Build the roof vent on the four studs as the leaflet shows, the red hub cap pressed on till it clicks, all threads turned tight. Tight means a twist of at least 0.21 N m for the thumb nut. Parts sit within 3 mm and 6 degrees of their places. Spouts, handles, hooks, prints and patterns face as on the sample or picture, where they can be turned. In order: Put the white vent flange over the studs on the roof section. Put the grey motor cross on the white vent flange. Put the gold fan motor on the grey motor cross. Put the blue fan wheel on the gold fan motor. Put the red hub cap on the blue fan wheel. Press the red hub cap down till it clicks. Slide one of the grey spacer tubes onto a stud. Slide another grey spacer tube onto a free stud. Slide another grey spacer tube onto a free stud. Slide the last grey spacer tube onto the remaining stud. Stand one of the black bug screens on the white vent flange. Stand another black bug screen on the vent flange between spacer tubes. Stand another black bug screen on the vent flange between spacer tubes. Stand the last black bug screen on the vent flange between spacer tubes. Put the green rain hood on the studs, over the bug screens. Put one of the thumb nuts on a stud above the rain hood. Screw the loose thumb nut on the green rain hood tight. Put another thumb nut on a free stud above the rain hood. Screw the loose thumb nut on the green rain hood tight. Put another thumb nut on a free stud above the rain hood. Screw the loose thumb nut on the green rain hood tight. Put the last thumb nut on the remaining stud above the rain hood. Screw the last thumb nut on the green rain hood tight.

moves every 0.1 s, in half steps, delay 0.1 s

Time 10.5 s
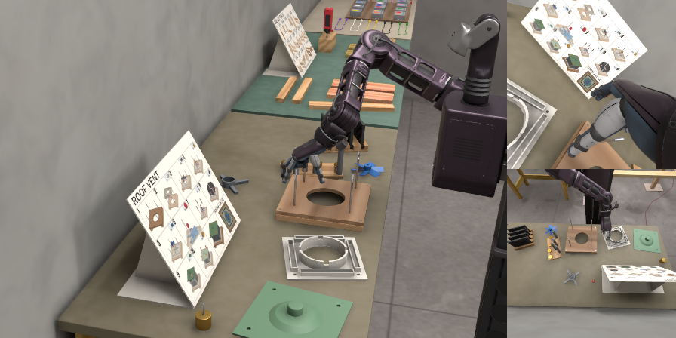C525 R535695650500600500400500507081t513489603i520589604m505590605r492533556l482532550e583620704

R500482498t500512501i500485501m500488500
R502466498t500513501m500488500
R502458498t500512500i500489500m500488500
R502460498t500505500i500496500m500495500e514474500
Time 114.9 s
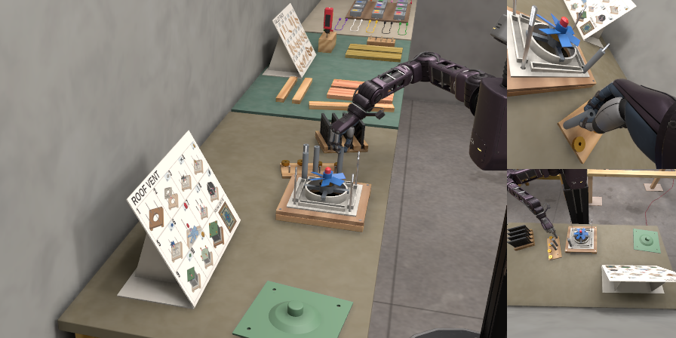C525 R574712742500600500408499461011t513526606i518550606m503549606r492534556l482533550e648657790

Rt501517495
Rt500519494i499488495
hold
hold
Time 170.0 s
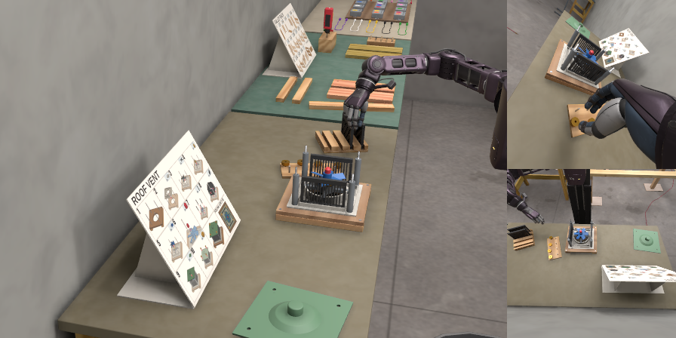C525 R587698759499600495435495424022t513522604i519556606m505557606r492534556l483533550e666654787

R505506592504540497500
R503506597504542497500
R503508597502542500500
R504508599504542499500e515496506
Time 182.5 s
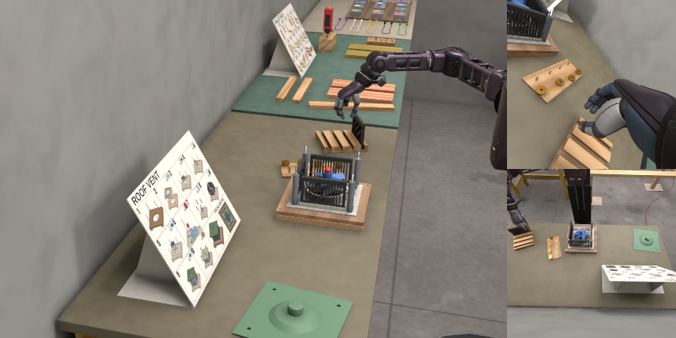C525 R584698784502600500401502483021t513522605i520556606m506556605r492534556l483533550e670652788

R554514599500504502500
R554520597500504500500
R550528587502506500500e527506506
R539548565e516510501
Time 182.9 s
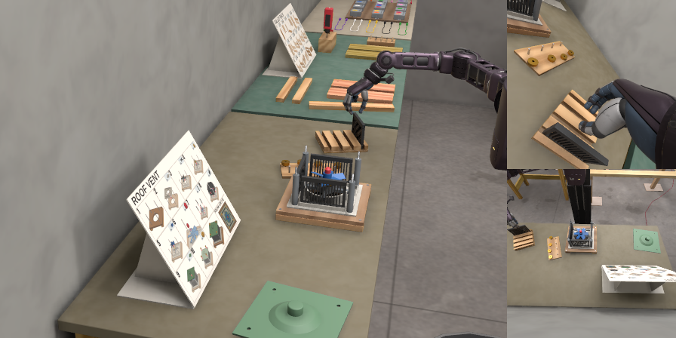C525 R594702803501600499401501487021t513522605i520556606m506556605r492534556l483533550e679655790

R522562539502502502500e502516502
R509556517
R503536504
R502516498
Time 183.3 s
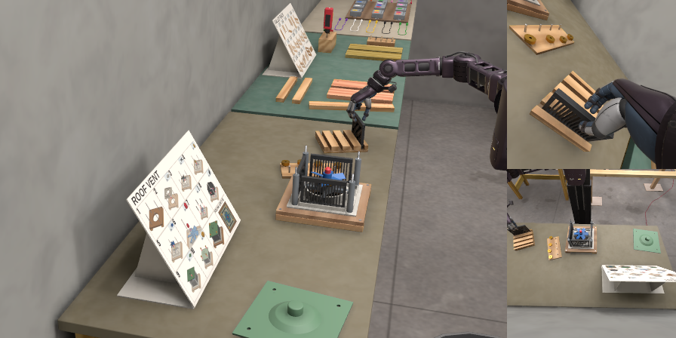C525 R598712811500600500401500488021t513522605i520556606m506556605r492534556l483533550e681657790

hold
hold
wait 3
R497498496
hold
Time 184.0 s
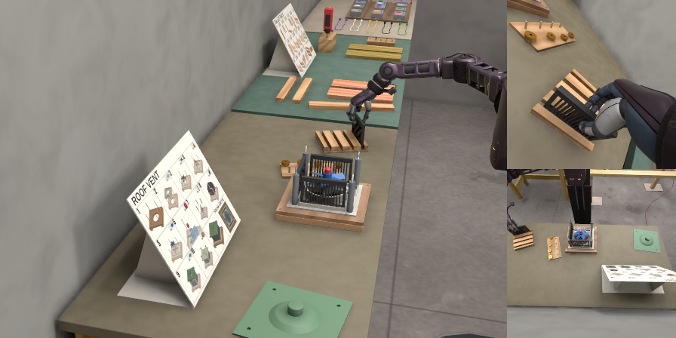C525 R598714811500600500401500488021t513522605i520556606m506556605r492534556l483533550e681658790

hold
hold
R502498498t501509500i498494500m498493501
Rt502516499i498491499m498490498
Ri499490498m499489497
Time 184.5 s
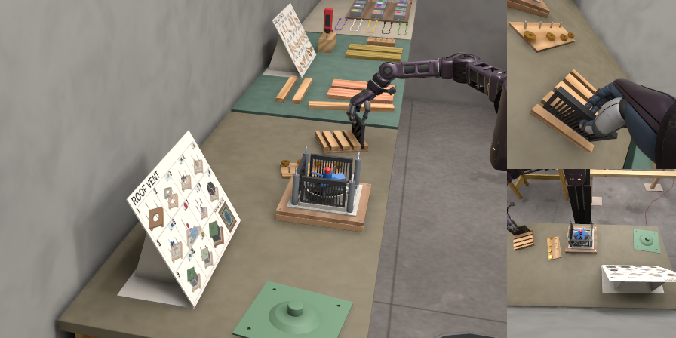C525 R598714811500600500401500488014t513527605i519553606m504552606r492534556l483533550e681658790

Rt501510498i499489497m500488495
Rt501515495i499487495m500488493
Rt502520492i499487494m500488493
R500498498t502524490i499487494m501488493
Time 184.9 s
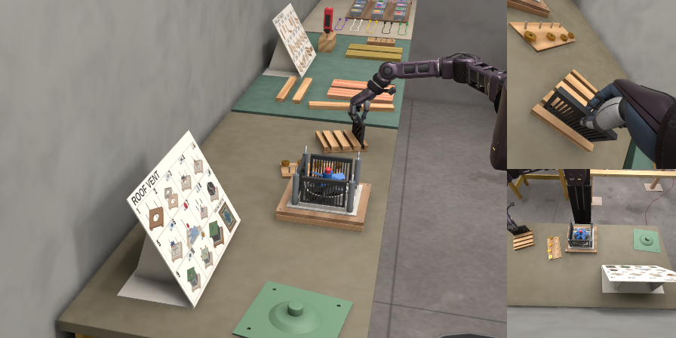C525 R598714811500600500401501488005t513529606i518547605m503546604r492534556l483533550e681658790

Rm502488493
Ri498487494
hold
hold
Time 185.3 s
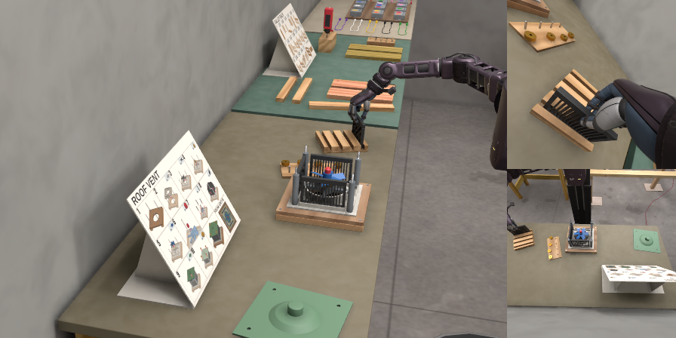C525 R598714811501600500401501488005t513529605i517546604m503546604r492534556l483533550e680658790

R500488498
R502474498
R502450498500502500500
R501430496500506500500
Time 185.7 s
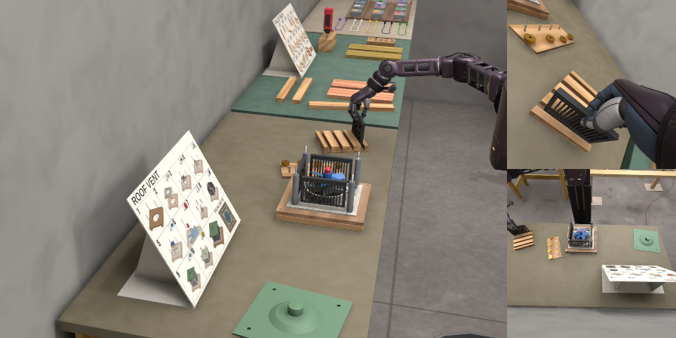C525 R598711811501600500401501488005t513529605i516546604m503546603r492534556l483533550e681658790

R503408495500514498500
R505398493500522498500
R507392493500528498500
R507394493500530498500
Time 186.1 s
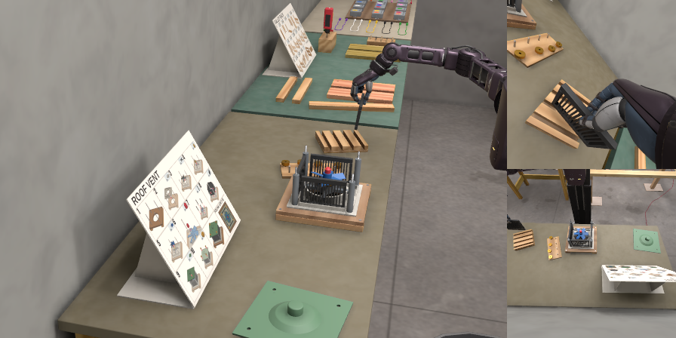C525 R599693811501600500400501499004t515529606i515546604m503544602r492534556l483533550e683653790

R507402495499530496500
R505416495499528496500e497468496
R503438493500520498500e494478499
R503460493500512500500e500484498
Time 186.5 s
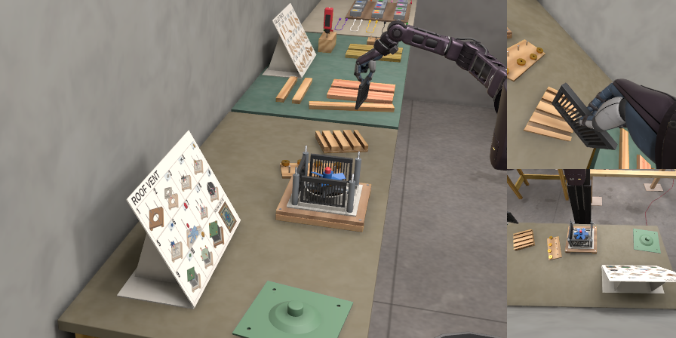C525 R600675810503600499402503518004t515529606i515546604m503544602r492534556l483533550e684648790

R501482496e500492498
R502492498500502500500e496498501
R500498498
hold
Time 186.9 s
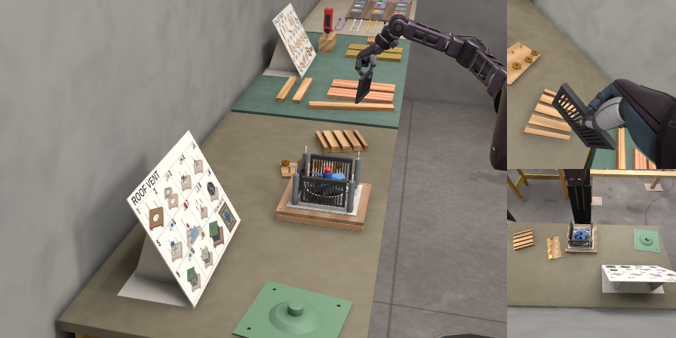C525 R600671810503600499402503522004t515529606i515546604m503544602r492534556l483533550e683646790

hold
B500502500
B500508500
B500516500
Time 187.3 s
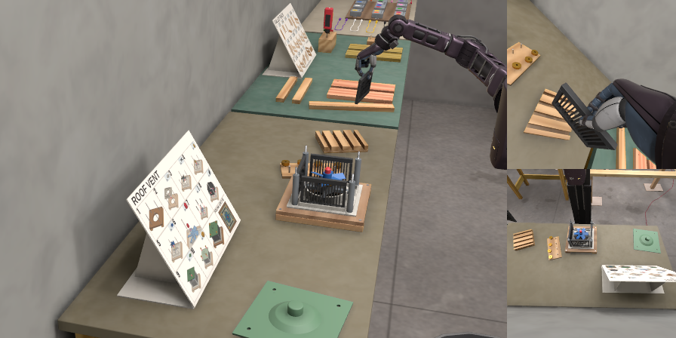C525 R600672810503600499402503522004t515529606i515546604m503544602r492534556l483533550e683646790

B500525500
B501533500
B501541500
B500548500
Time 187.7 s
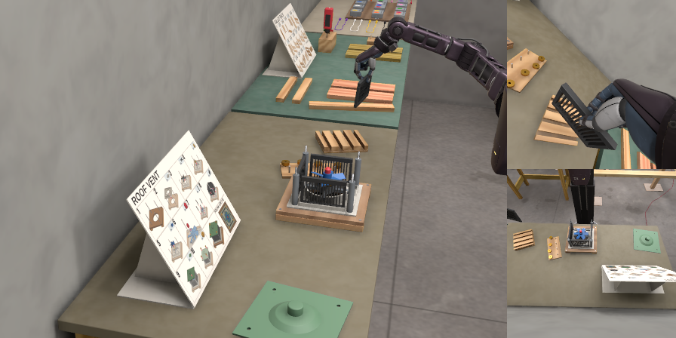C525 R597672798503600499402503522004t515529606i515546604m503544602r492534556l483533550e681646781

B500553500
B501559499
B501564499
B500567500
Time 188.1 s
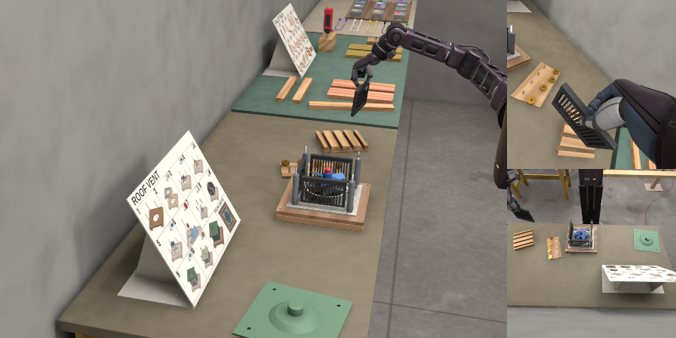C525 R591672776503600499402503522004t515529606i515546604m503544602r492534556l483533550e675646759

B500570500
B501572500
B501573499
B500572500
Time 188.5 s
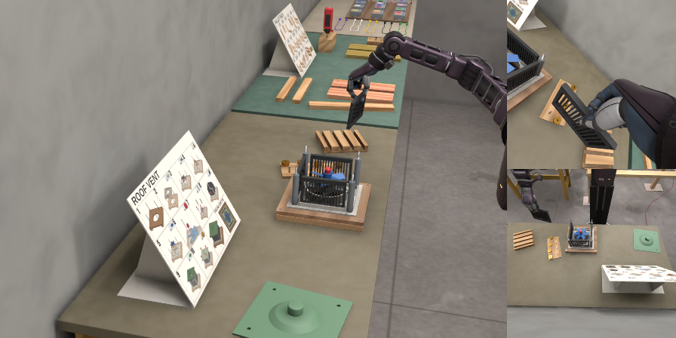C525 R584672746503600499402503522004t515529606i515546604m503544602r492534556l483533550e668646730

B500570500
B501567500
B501564499
B501560499
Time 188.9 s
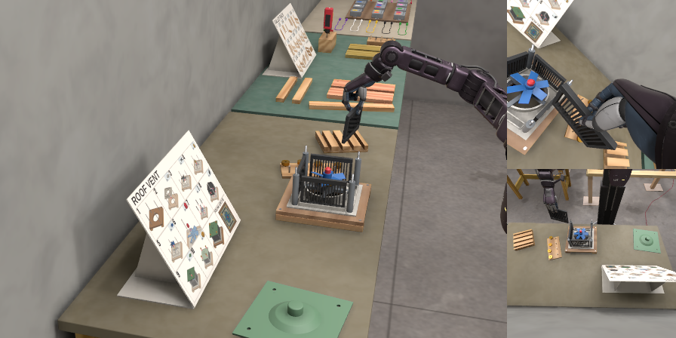C525 R577672718503600499403503522004t515529606i515546604m503544602r492534556l483533550e661646702

B500554500
B500548500
B500541500
B501533500
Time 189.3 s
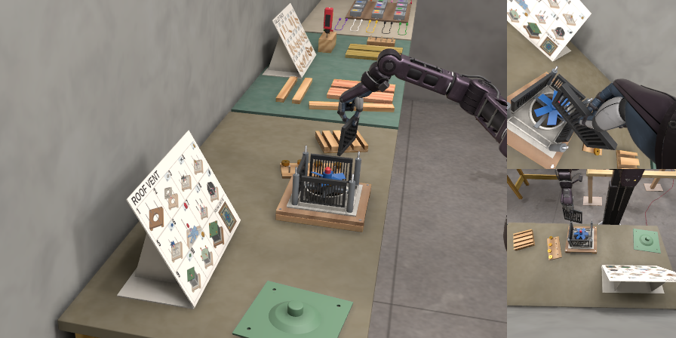C525 R571672696503600499403503522004t515529606i515546604m503544602r492534556l483533550e655646679

B500525500
B500516500
B500508500
hold
